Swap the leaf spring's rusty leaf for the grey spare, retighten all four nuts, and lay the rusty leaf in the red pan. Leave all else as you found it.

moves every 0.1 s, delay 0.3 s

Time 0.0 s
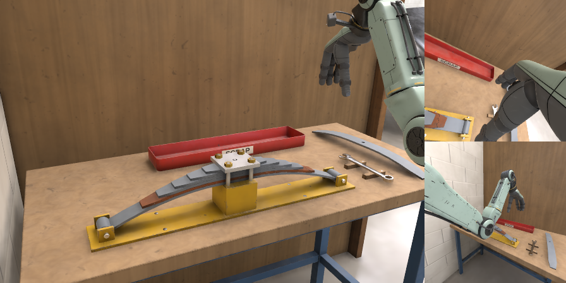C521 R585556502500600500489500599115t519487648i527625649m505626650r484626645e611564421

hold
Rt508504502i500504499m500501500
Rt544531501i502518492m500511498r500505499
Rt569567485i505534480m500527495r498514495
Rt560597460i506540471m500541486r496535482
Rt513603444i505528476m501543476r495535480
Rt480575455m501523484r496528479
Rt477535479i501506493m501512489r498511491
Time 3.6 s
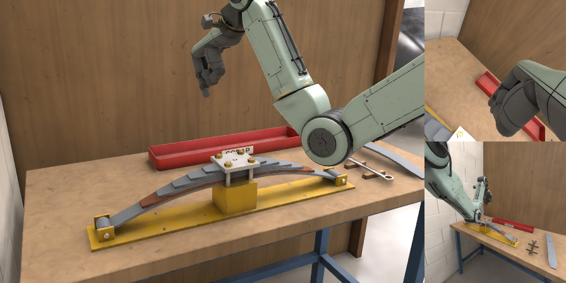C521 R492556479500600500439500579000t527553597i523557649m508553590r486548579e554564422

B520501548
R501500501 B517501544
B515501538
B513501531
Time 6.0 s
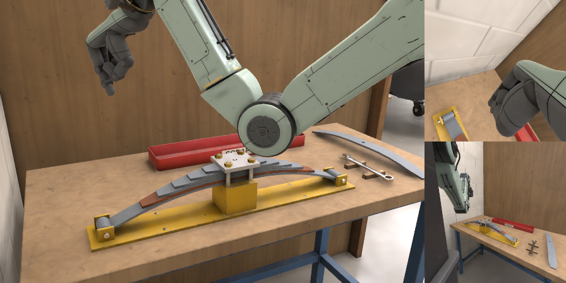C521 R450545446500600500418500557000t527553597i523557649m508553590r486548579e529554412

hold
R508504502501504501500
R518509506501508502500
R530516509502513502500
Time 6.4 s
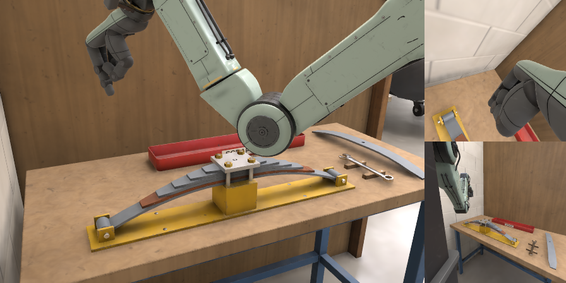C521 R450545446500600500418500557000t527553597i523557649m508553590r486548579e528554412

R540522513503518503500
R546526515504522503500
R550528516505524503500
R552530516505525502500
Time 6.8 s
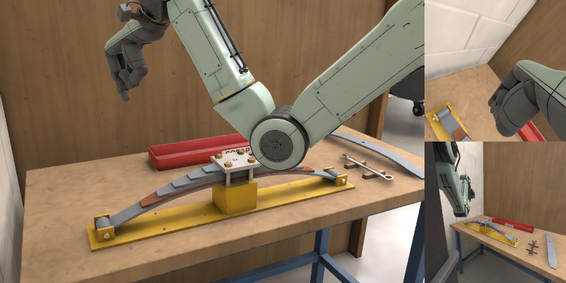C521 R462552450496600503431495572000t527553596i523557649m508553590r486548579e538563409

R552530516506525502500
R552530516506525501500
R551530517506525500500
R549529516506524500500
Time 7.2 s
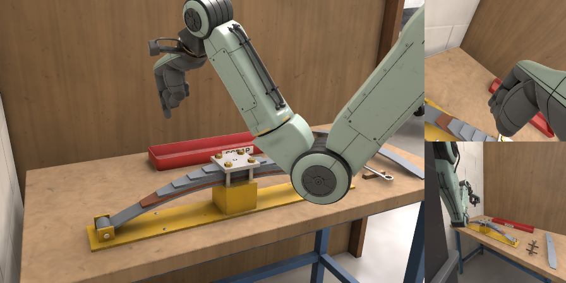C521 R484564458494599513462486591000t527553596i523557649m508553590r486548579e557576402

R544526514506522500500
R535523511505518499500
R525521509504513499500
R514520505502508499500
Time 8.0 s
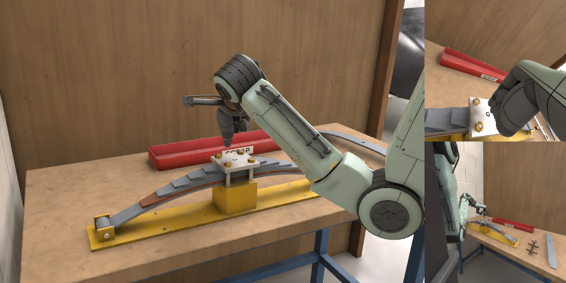C521 R513585468502597526509474596000t527553596i523557649m508553590r486548579e580584393

hold
R500500500
R500505502
R500511504500501500500
R500513505
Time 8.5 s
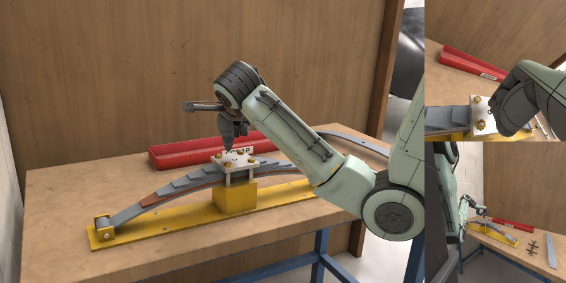C521 R514586468502597526509474596000t527553596i523557649m508553590r486548579e580584392

R499512505
R494508509
R488503514500500500500
R487500512
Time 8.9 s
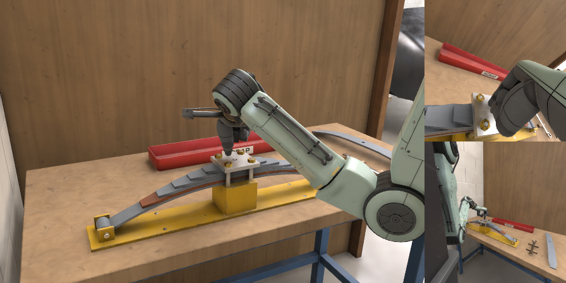C521 R513591470503597526510474596000t527553596i523557649m508553590r486548579e582584392

R489499507
R488499501500500500500
R488500497
R489500493
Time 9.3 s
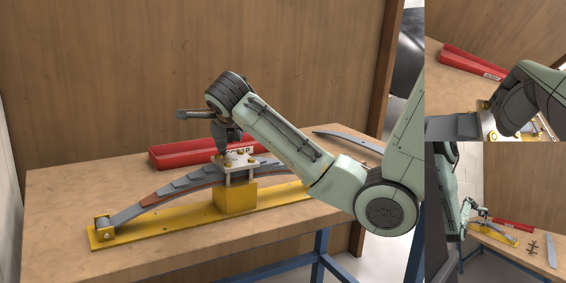C521 R509592475503597526510474596000t527553596i523560650m508553590r486548579e577583395

R492501490
R496501486i500496499
R500501484i500495498
R507501486i500493498
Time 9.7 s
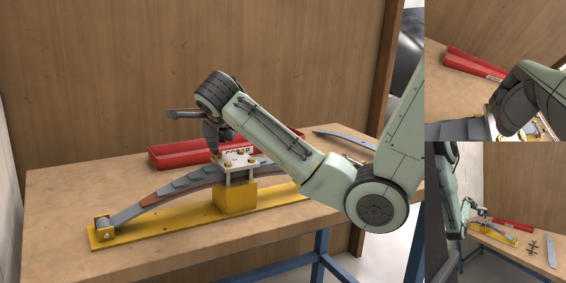C521 R504592473503597526511474596000t527553596i523563650m508553590r486548579e574582395

R516501490i501491497
R519500496i501496499
R516499504i500499500
R510500509i500502501
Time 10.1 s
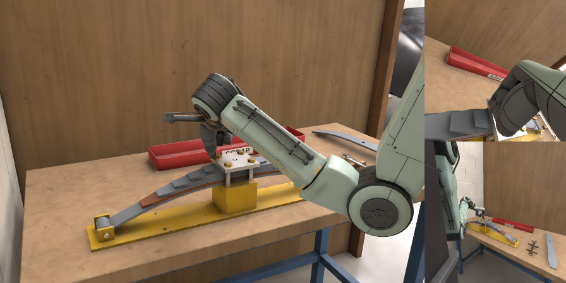C521 R506592468503597526510474596000t527552597i523556648m508553590r486548579e577583393

R504501511
R500500511
R497500511i499502501
R492500509
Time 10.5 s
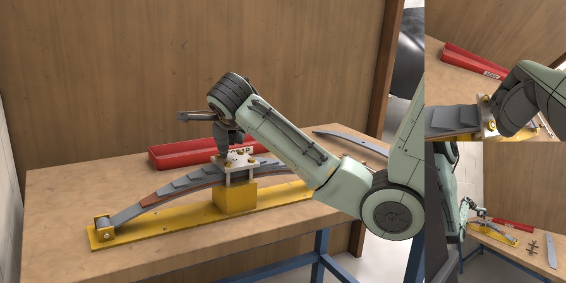C521 R511592471503597525510474596000t527552597i524556648m508553590r486548579e580584393

R488500507i499503501
R486500503
R487501498
R489500493i500497499
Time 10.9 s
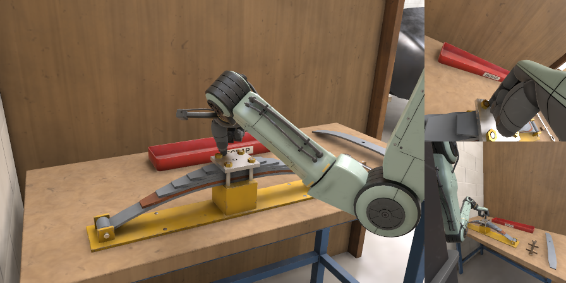C521 R509592475503597525511474596000t527553597i523559650m508553590r486548579e577583395

R491499489
R495500486
R499500484i501495498
R507500485i501493498
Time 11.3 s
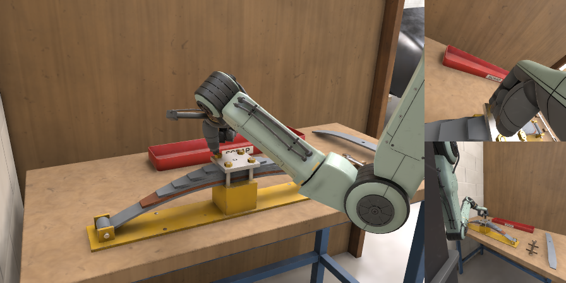C521 R505592473503597526511474596000t527553596i522565651m508553590r486548579e574582395

R516500489i501493498
R519500497i500497499
R515500505i501496499
R509500510i500499500
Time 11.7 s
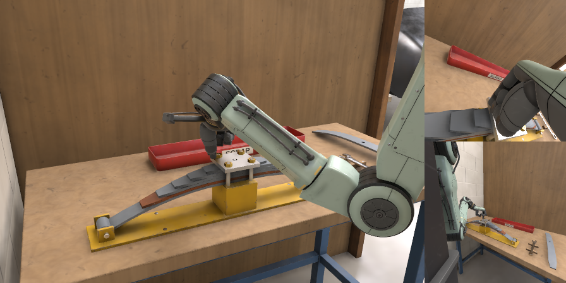C521 R506592467503597526510474596000t527553596i523558649m508553590r486548579e577583393

R504501511i500502501
R500500511
R496500512i499505502
R491501511i499505502
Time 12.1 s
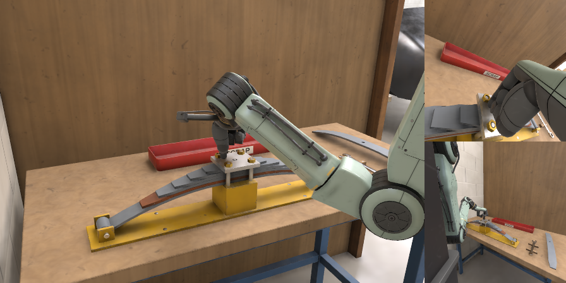C521 R511592470503597525510474596000t527552597i524552647m508553590r486548579e580584393

R488500508
R487500502
R487500496
R489499492
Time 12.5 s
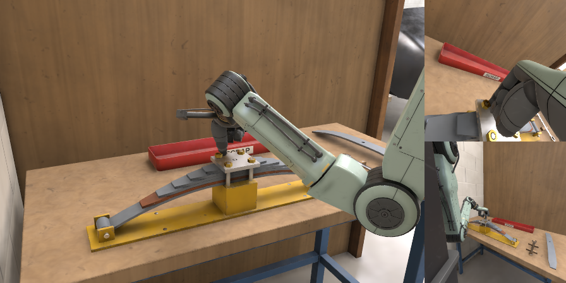C521 R509592475503597525511475596000t527553597i523559650m508553590r486548579e577583395

R491499490i500497499
R494500486
R499500483i501494498
R507500484i501493498
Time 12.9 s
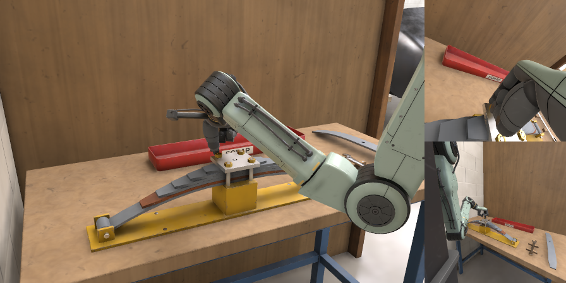C521 R505592473503597526511474596000t527553596i522564651m508553590r486548579e574582395

R516500489i501493498
R518499497i500497499
R515500505i499500500
R511501510i500501500
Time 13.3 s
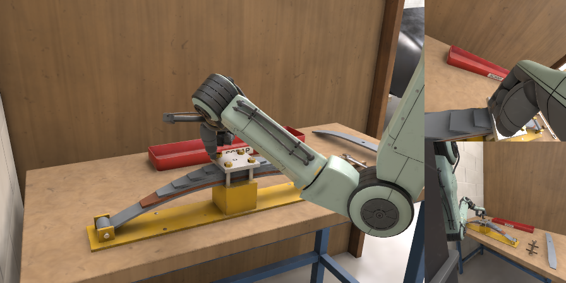C521 R506592467503597526510474596000t527553597i523556649m508553590r486548579e577583393

R508501509
R507500503
R505499498i500502501
hold
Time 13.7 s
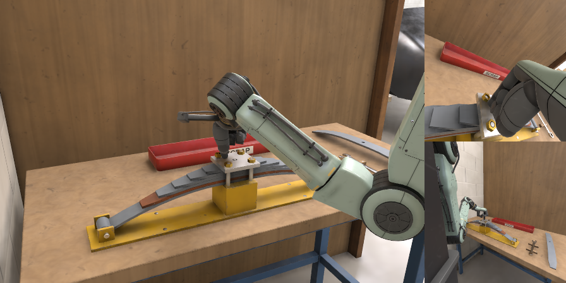C521 R512592471503597525510474596000t527552597i523556648m508553590r486548579e580584393

R500500499
hold
hold
R494500507
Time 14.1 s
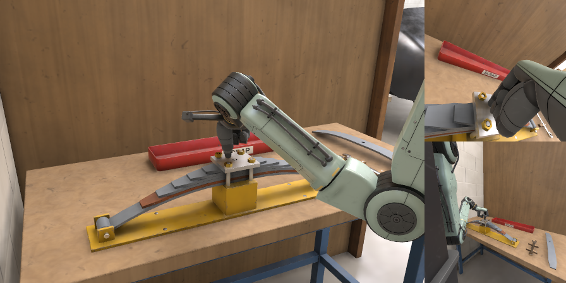C521 R513592470503597526510474596000t527552597i524557649m508553590r486548579e582584392

R489500513
R488500512
R487500507
R488500502i500498499
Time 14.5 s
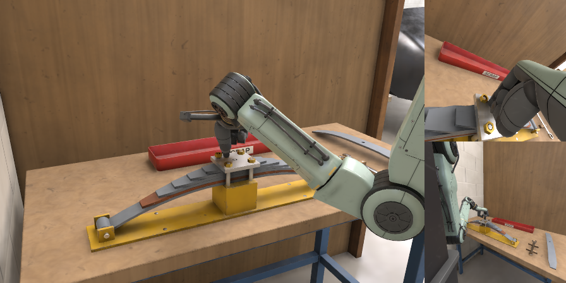C521 R511592473503597526511474596000t527552597i523558649m508553590r486548579e579583394

R488499497i500497499
R490499493i500496499
R492500489
R495500485i501494498
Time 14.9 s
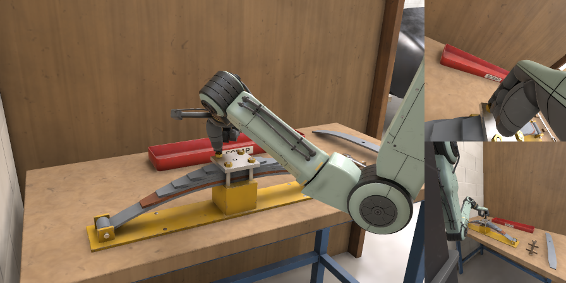C521 R506592475503597526511474596000t527553597i523561650m508553590r486548579e575582396

R500500483i501493498
R508500486
R514500492i501495498
R516500499i500499500
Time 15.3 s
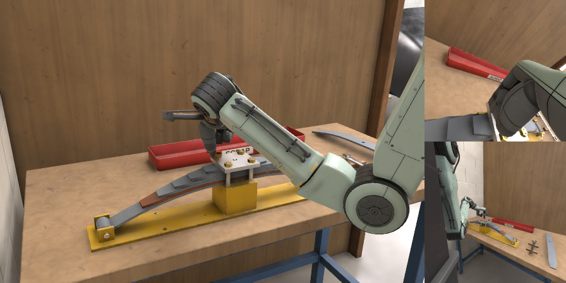C521 R504592469503597526510474596000t527553596i523558649m508553590r486548579e574582394

R514501505i500501501
R509500509i500501500
R505500510i500502501
R500500512i499503501
